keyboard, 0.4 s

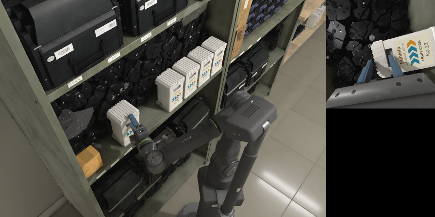R -130 976 771, -46 0 89, 0 100 0, 46. Camera 1141, 0 76 65, 100 0 0

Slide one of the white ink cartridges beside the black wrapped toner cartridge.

> a6 w10
